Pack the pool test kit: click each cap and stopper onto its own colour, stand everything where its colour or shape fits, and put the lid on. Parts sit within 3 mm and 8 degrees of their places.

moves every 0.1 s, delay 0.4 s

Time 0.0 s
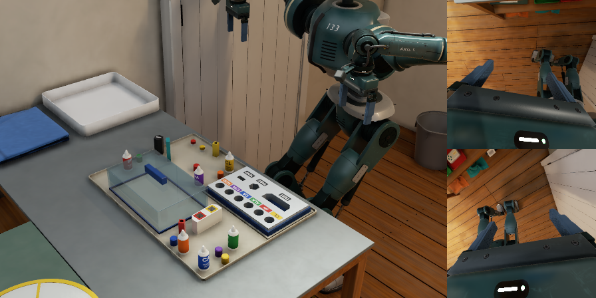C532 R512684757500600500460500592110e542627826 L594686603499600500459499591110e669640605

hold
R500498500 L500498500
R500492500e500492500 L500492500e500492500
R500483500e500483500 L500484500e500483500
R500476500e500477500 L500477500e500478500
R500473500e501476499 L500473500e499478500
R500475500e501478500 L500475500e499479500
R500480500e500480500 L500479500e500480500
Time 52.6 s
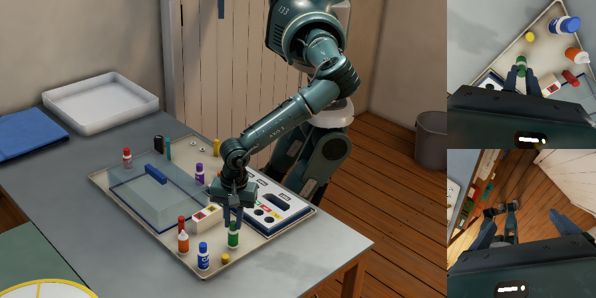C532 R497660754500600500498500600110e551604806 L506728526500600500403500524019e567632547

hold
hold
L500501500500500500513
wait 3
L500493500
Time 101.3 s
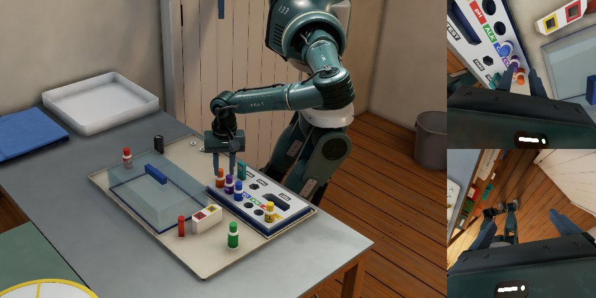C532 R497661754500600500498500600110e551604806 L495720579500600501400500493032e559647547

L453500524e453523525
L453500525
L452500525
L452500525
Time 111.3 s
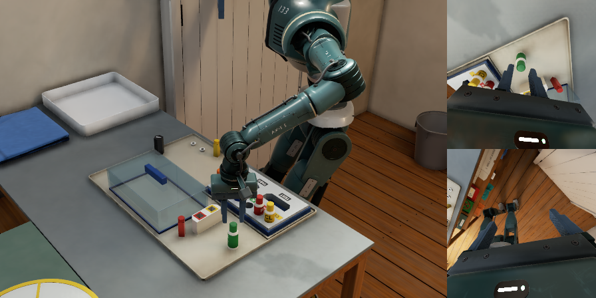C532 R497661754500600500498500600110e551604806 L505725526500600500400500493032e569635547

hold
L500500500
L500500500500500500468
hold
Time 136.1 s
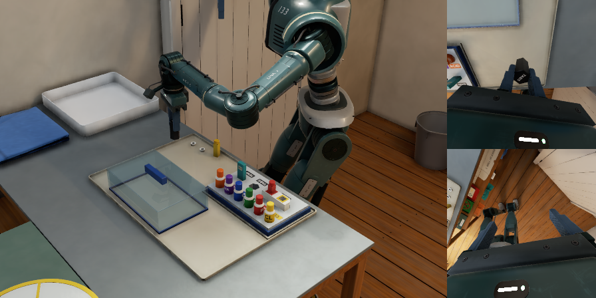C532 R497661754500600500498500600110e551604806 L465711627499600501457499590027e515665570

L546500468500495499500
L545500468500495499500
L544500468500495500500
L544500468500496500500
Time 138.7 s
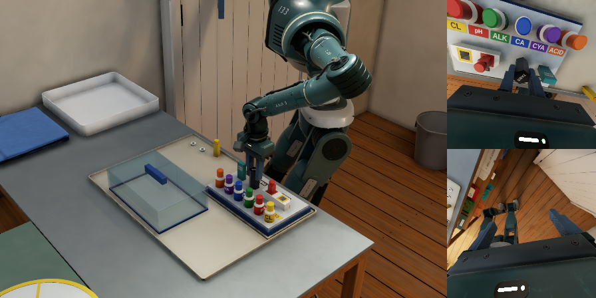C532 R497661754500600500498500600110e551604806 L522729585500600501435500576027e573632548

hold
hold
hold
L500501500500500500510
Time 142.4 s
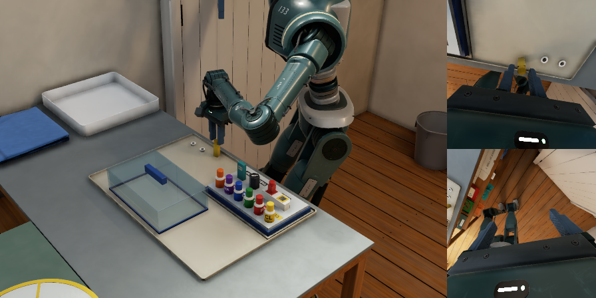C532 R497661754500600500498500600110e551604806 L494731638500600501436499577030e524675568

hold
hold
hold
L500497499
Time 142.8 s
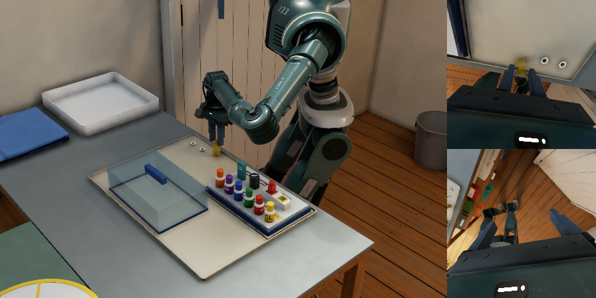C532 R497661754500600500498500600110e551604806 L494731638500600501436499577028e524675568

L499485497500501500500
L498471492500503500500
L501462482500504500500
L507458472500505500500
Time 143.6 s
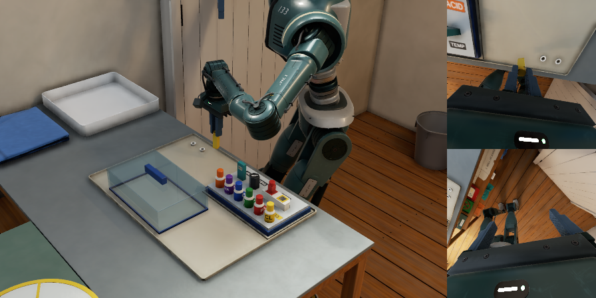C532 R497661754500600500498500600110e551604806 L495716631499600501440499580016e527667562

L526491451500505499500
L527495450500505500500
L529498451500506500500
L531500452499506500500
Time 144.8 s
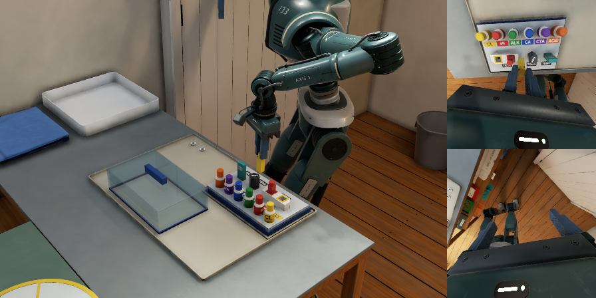C532 R497661754500600500498500600110e551604806 L530705571499600501461499592016e597617558

L507519499
L502511501
L500504501
hold
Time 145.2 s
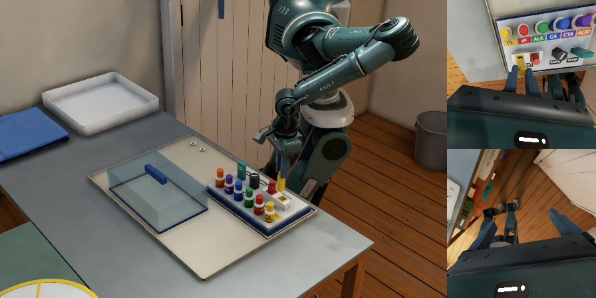C532 R497661754500600500498500600110e551604806 L540714562499600501468499595016e601614562

hold
L500502500
L500505500
L500507500e498506497
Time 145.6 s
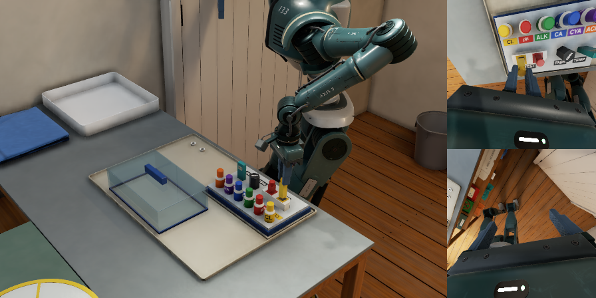C532 R497661754500600500498500600110e551604806 L541717562499600501468499595016e600615561

L500507500
L500508500
L500510501
L500513501
L500515500
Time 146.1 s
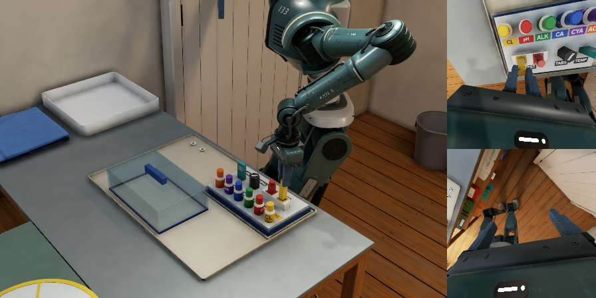C532 R497661754500600500498500600110e551604806 L541719562500600501468499595016e600616560

L500510500
hold
hold
hold
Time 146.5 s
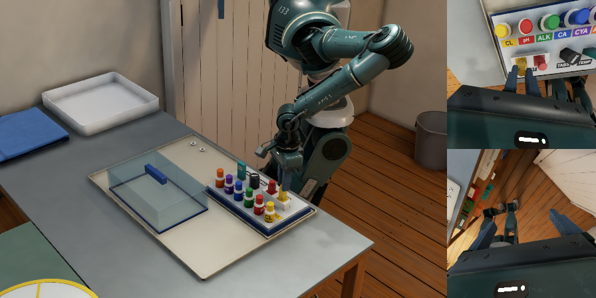C532 R497661754500600500498500600110e551604806 L541724563500600501468499595016e597618558

L500501500500500499512
hold
hold
hold
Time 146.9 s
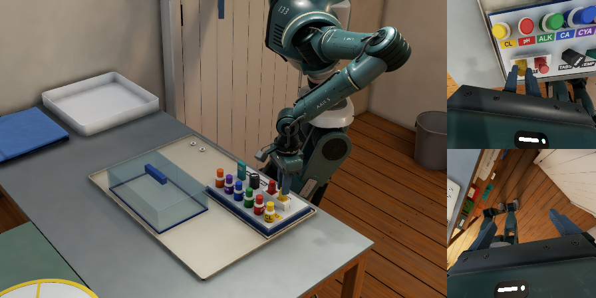C532 R497661754500600500498500600110e551604806 L541726562499600501468499595016e596618557

L500497500500501500500
L497486500500502500500
L490476501500505500500
L473476504500511500500
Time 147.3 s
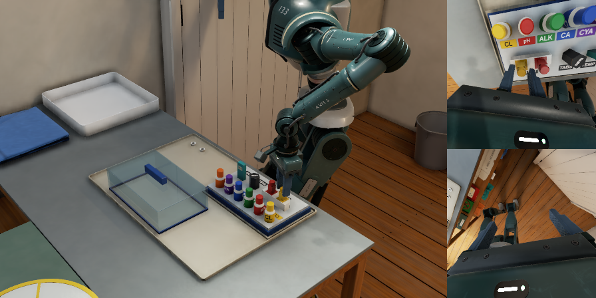C532 R497661754500600500498500600110e551604806 L541726562500600501468500595028e596619557

L456482507500517500500e480518485
L447489508500521500500e469527479
L444493508500521500500e461530479
L445496509500521500500e458531481
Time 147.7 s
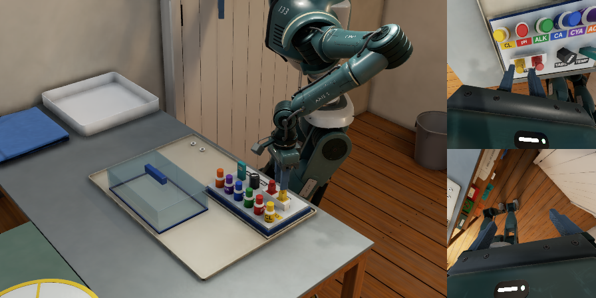C532 R497660754500600500498500600110e551604806 L536718563500600500476500597028e596618558

L446498509500521500500
L444499508500521501500
L444501508500520501500
L444500508500520501500
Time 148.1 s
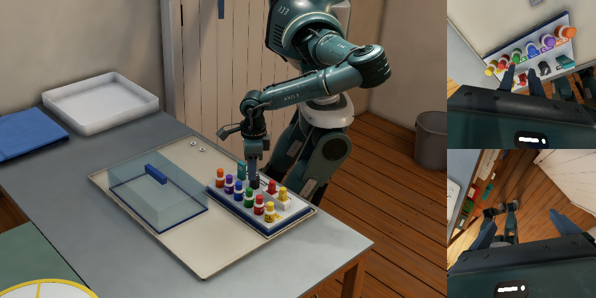C532 R497660754500600500498500600110e551604806 L513714567501600501506499600028e581630549

L445500509499521500500
L446500509499521500500
L445501509500521501500
L445502508500520501500
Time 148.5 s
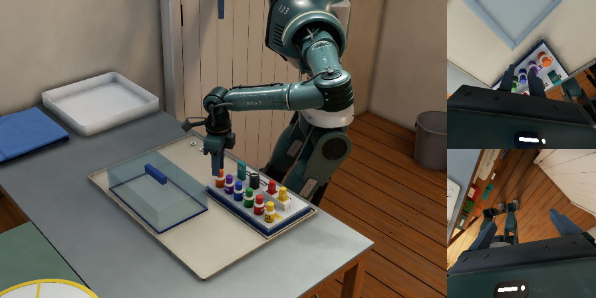C532 R497661754500600500498500600110e551603806 L489714571500600501536499593028e560643547

L448503508499519500500
L456503507499517500500
L467503505500513501500
L480503501500507501500
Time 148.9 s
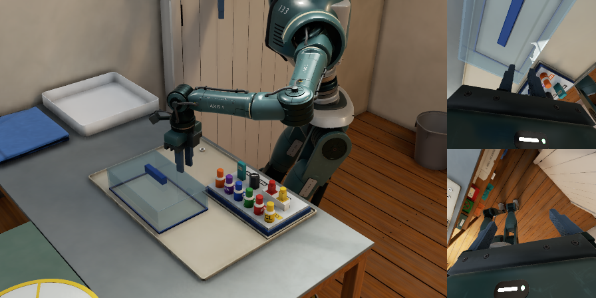C532 R497661754500600500498500600110e551603806 L466715576500600500563500578028e539654553

L490502500500504501500
L496501500
hold
hold
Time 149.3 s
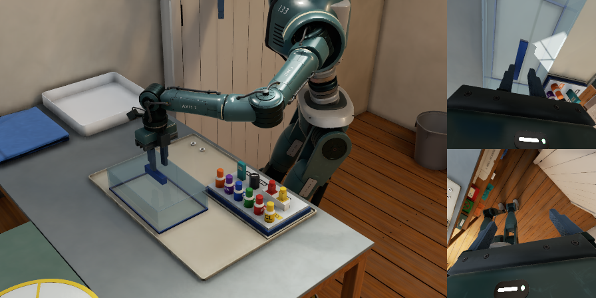C532 R497661754500600500498500600110e551603806 L452716578500600500576500565028e525658560

hold
hold
L500510500
L500519500e499503501
L500522500
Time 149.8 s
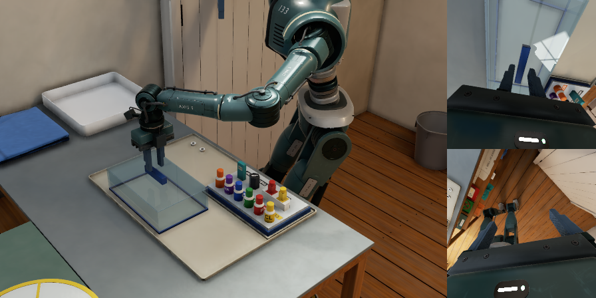C532 R497661754500600500498500600110e551603806 L450716578500600500577500563028e524658560

L500517500
L500510500
hold
L500500500
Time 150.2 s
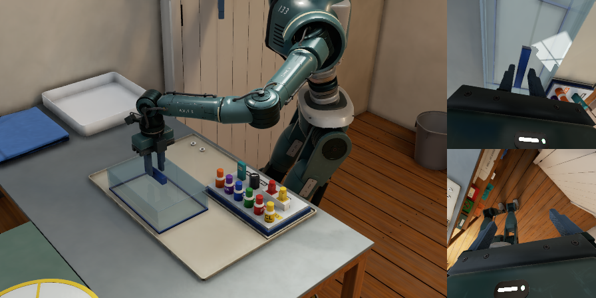C532 R497661754500600500498500600110e551604806 L450722578500600500577500563028e524660561

hold
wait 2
L500500500500500500472
hold
hold
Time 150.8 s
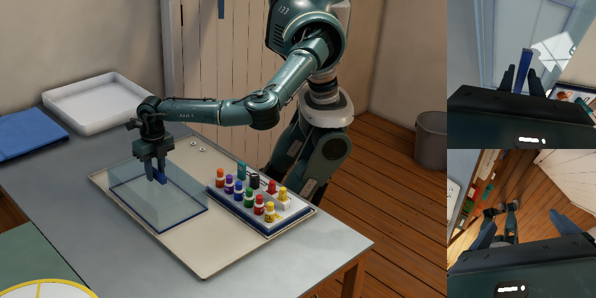C532 R497661754500600500498500600110e551604806 L450724578500600500577500563028e524661561

hold
hold
hold
L501493500
L502479500
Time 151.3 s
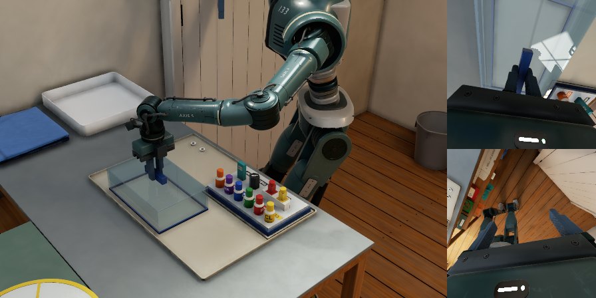C532 R497661754500600500498500600110e551604806 L450725578500600500577500563016e524661561

L508465500
L518457500
L528458499
L536463498
L543470499500499499500
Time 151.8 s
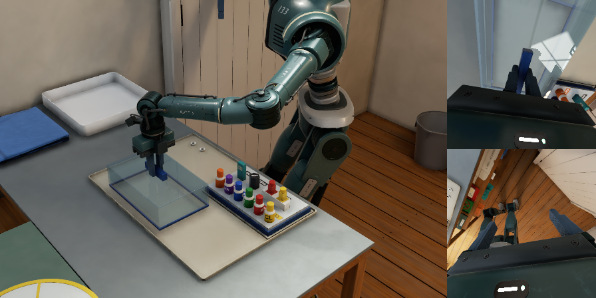C532 R497661754500600500498500600110e551604806 L451719578500600500577500563016e525659561

L547477499
L550484499
L552489499
L553494499
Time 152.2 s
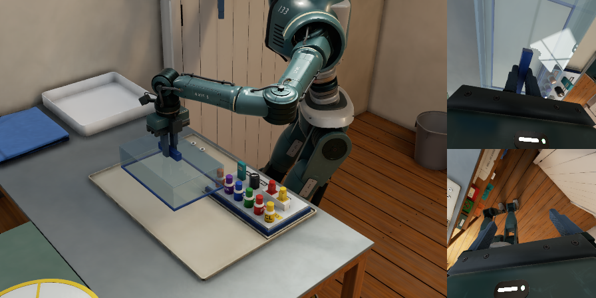C532 R497661754500600500498500600110e551604806 L466701577499600500577501564016e538651552

L554498499
L554500499
L553501499e555476505
L552502499
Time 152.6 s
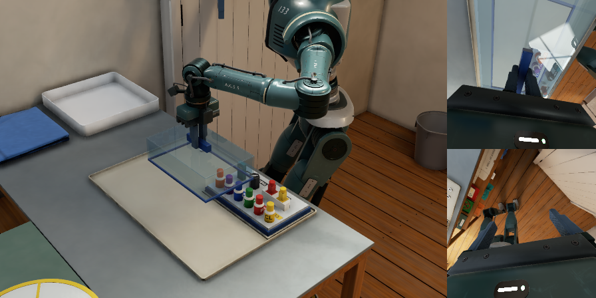C532 R497661754500600500498500600110e551604806 L487696576500600500577500564016e558643547

L552503499
L545512499
L528527499
L513535499
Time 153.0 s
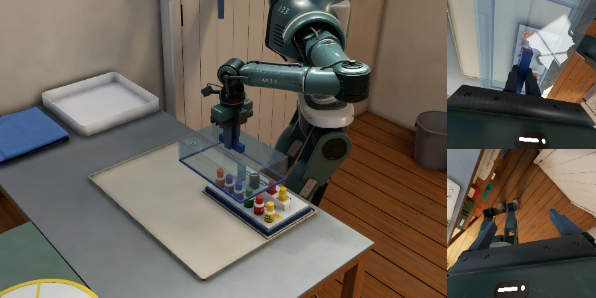C532 R497660754500600500498500600110e551603806 L510697575499600500577500564016e581633549

L504534500
L501525500
L500514500
L500506500
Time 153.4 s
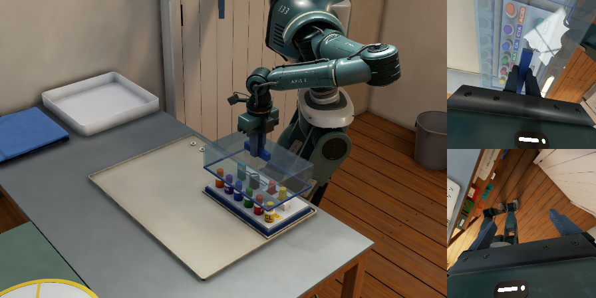C532 R497661754500600500498500600110e551604806 L523707575500600500577500564016e591626553

hold
hold
hold
hold
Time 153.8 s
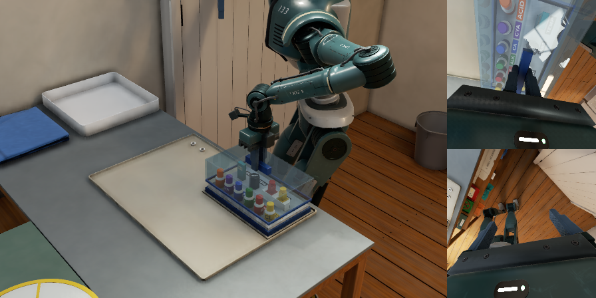C532 R497661754500600500498500600110e551604806 L524715575500600500577500564016e588627552

L500502500
L500505500
L500506500
L500505500
L500506500
L500506500
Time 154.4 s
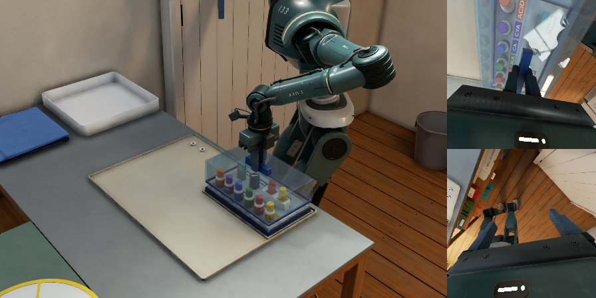C532 R497661754500600500498500600110e551604806 L524716575500600500577500564016e588627552

L500505500
L500504500500500501500
L500503500
L500503500
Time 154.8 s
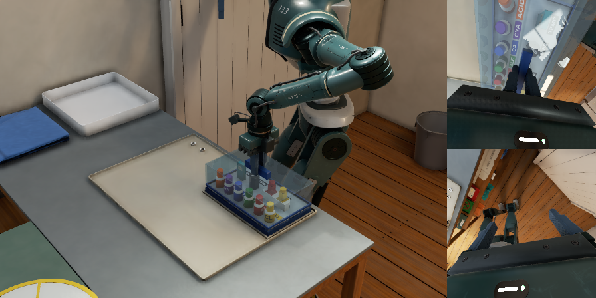C532 R497661754500600500498500600110e551604806 L524719575500600500577500564016e586628551

hold
hold
L500502500500500500510
L500502500500500500509
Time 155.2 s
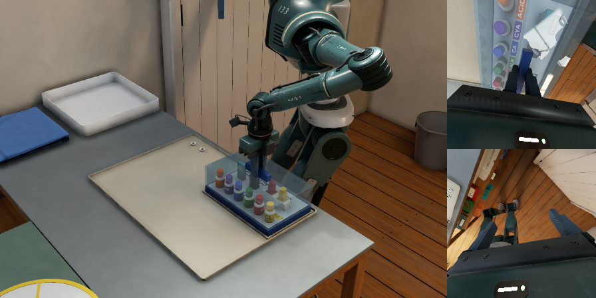C532 R497661754500600500498500600110e551604806 L524720575500600500577500564016e586628551

hold
hold
L500500500
L500491500e507501502
L500479500
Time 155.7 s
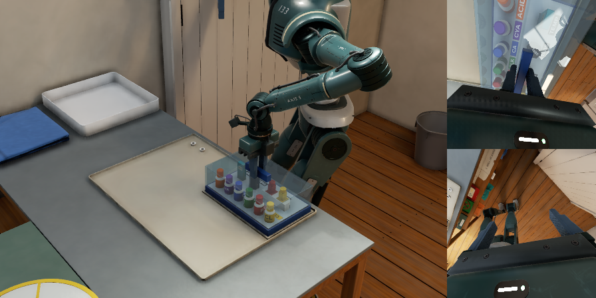C532 R497661754500600500498500600110e551604806 L523720575500600500577500564025e585628551

L500468500
L500463501
L500460501
L500461500
L500465500e511501504
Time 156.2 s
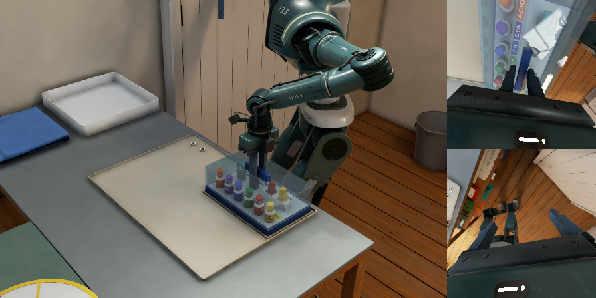C532 R497661754500600500498500600110e551604806 L523715574500600500577500564025e590627552

L500471500
L500483500
hold
hold
